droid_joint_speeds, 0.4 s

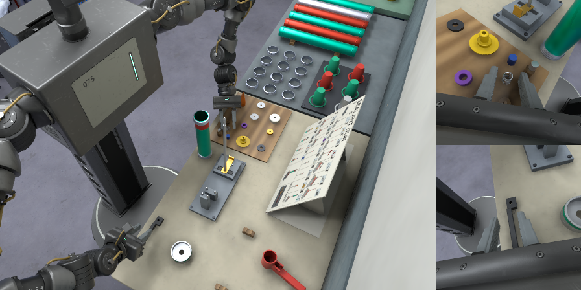R joints 68 57 -123 118 -14 7 -146, 302 -185 55, -12 76 -64, 99 15 0, 31. L joints 35 77 -123 114 34 8 -142, 268 340 20, 51 -65 -57, -78 -62 0, 36. Torso joints 720. Base. Camera 763 -368 1109, -36 46 -82, 81 59 -2

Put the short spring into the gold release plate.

[0.00, 0.00, 0.00, 0.00, 0.00, 0.00, 0.00, 0.72, 0.00, 0.00, 0.00, 0.00, 0.00, 0.00, 0.00, 0.88, 0.000, 0.000, 0.000, 0.000]
